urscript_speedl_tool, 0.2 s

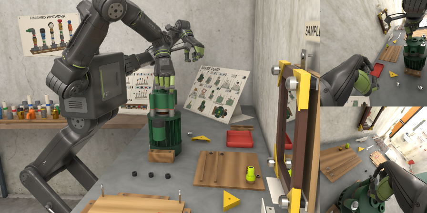R 25 229 1066, 0 100 0, 6 0 -100, 9, tips 18 30 107, 19 63 109, 6 45 63, -10 42 56, -22 42 51. L 144 150 1369, -9 97 -24, -57 15 81, 8, tips 18 -30 106, 18 -64 108, 6 -44 74, -10 -40 66, -22 -39 60. Base. Camera 487, -1 25 97, 100 5 0

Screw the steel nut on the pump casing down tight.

speedl(in_tool([0.005, 0.000, 0.000, 0.00, -0.01, -0.60]), a=5) # right
rq_move(236) # right
set_thumb([-0.001, 0.006, -0.004]) # right
set_index([-0.003, -0.001, -0.005]) # right
set_middle([0.000, -0.008, 0.029]) # right
set_ring([0.001, -0.010, 0.023]) # right
set_little([0.004, -0.008, 0.018]) # right
speedl(in_tool([-0.001, 0.001, 0.000, 0.00, 0.00, 0.00]), a=5) # left
rq_move(232) # left
set_thumb([0.000, 0.000, 0.000]) # left
set_index([0.000, 0.000, 0.000]) # left
set_middle([0.000, 0.000, 0.000]) # left
set_ring([0.000, 0.000, 0.000]) # left
set_little([0.000, 0.000, 0.000]) # left
set_base([0.000, 0.000, 0.00])
